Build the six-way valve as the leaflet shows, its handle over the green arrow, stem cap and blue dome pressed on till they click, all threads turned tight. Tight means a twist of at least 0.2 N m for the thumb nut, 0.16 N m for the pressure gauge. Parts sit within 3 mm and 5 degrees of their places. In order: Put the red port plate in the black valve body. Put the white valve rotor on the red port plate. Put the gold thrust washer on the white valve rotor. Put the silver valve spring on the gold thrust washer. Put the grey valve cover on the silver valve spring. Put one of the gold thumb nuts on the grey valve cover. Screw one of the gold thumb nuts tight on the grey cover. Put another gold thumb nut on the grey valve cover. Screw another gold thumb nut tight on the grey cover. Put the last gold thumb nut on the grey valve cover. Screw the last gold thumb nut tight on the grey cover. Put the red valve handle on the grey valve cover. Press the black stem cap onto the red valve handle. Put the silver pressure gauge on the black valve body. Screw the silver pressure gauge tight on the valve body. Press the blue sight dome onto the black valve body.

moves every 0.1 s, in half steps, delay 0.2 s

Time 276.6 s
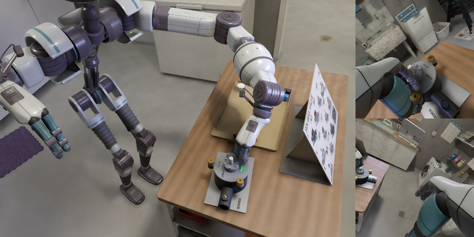C544 R399626370500600500578500437119t521486652i530630654m506630655e277626393 L541720418500600501550499587026t521468653i534421654m508423655e537653546

L502502501498440499500t500498500e503386506
L501500503498446499500
L499498502498450499500t500498500e493416487
L501500503500452500500e490422481
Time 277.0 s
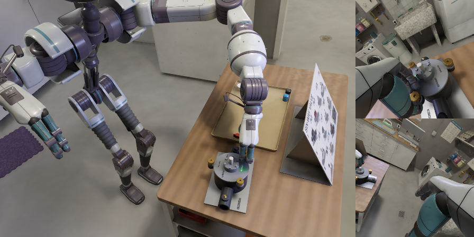C544 R399627370500600500578500437119t521486652i530630654m506630655e277626393 L541720418500600501508499600031t521469653i534417654m509417655e540632551

L501500503500452500500
L499502502501448498500
L500500500501446498500
L501498498501444498500e498506483
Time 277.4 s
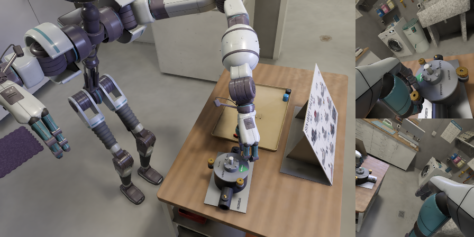C544 R399627370500600500578500437119t521486652i530630654m506630655e277626393 L541720419499600500473500596030t522467653i534417654m509417655e538617548

L501500498501438498500
L499500497501422498500e492512455
L498502499501404498500e485508434
L499500497502394496500
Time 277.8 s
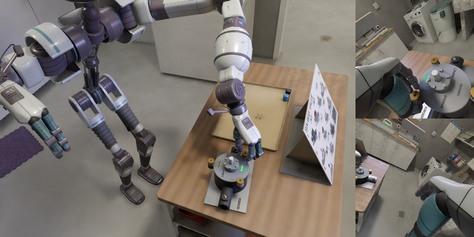C544 R399626370500600500578500437119t521486652i530630654m506630655e277626393 L541720419499600500441499581030t522467654i534417654m509417655e538618545

L498502499504388497500e470512401
L498502499504386497500
L501498498504386497500e459524393
L498502499505386498500
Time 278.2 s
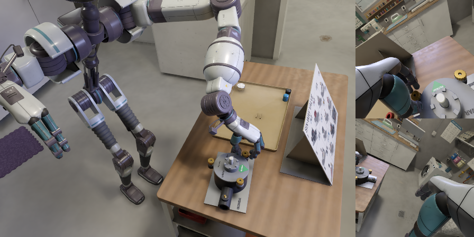C544 R399627370500600500578500437119t521486652i530630654m506630655e277626393 L541720418499600499402499521030t522467654i534417654m509417655e535621530

L498500499504392500500e458538408
L496504500504418500500
L497500501504448500500
L497498501504476500500
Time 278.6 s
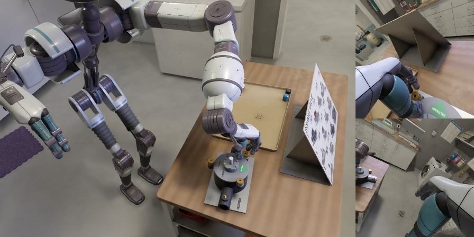C544 R399627370500600500578500437119t521486652i530630654m506630655e277626393 L541720418500600498421499439030t522467654i534417654m509417655e527627512

hold
hold
hold
hold
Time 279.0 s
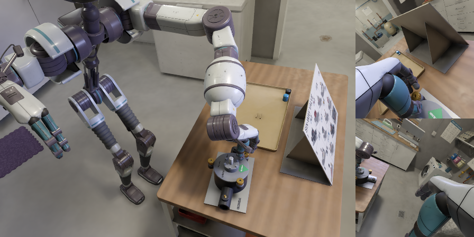C544 R399627370500600500578500437119t521486652i530630654m506630655e277627393 L541720418500600500432500427030t522467654i534417654m509417655e524630506

hold
Lt500496500i500503500m500504500
L500500500500504500500t500494500i500505500m500505500
L500500500500506500500m500505500
L500500500500508500500t500499500i500505500m500506500
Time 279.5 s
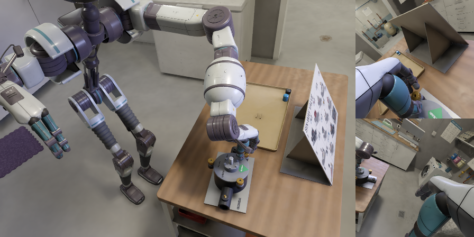C544 R399627370500600500578500437119t521486652i530630654m506630655e277627393 L541720418500600500431500427029t522466654i534418654m509417655e524630506

L502500501500516500500i500505500m500506500
L501500503500528500500i500505500m500506500
L499500502499558502500t500495499i499501500m500501499e521474538
L500502500499586502500t500489497i499501499m500502498e529460560
